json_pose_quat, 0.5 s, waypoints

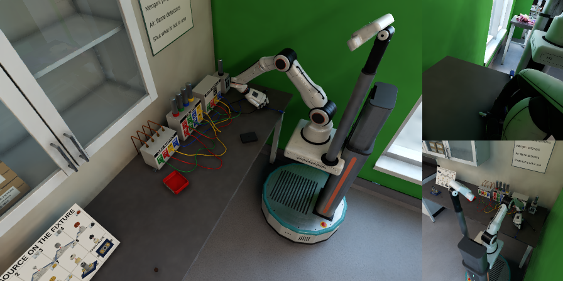R 498 -210 837, -2 -40 -92, -100 3 1, 0, tips 24 53 152, 26 81 155, 9 64 89, -15 61 80, -31 59 72. Base. Camera -7 1182 2049, 39 -55 -73, -86 -51 -7
{"arm": {"position": [0.498, -0.210, 0.837], "rotation": [0.147, 0.684, -0.701, 0.139], "gripper": 0.000, "thumb": [0.024, 0.053, 0.152], "index": [0.026, 0.081, 0.155], "middle": [0.009, 0.064, 0.089], "ring": [-0.015, 0.061, 0.080], "little": [-0.031, 0.059, 0.072]}, "base": [0.000, 0.000, 0.000]}

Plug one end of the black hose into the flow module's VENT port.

{"arm": {"position": [0.526, -0.209, 0.835], "rotation": [0.148, 0.684, -0.700, 0.140], "thumb": [0.029, 0.084, 0.134], "index": [0.032, 0.051, 0.135], "middle": [0.009, 0.064, 0.090], "ring": [-0.015, 0.061, 0.079]}}
